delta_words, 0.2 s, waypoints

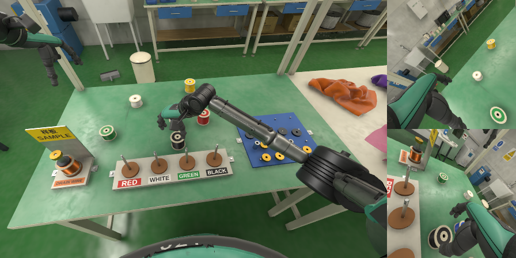R -72 485 384, 0 100 0, -85 0 53, 74, tips 15 2 124, 24 91 125, 6 92 125, -10 40 66, -21 40 59. L -400 301 479, 1 100 1, -16 1 -99, 96, tips 15 12 123, 24 -105 124, 6 -106 125, -10 -40 66, -21 -39 60. Base. Head -8 49. Camera 569, 0 78 63, 100 -1 0

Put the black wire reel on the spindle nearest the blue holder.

R right 16 down 9 near 3 ccw 2 open 1t499500500i500500500m500500500r500500500l500500500 L right 1 tipaway 0t500500500i499500500r500500500l500501501 B500500500 E499500
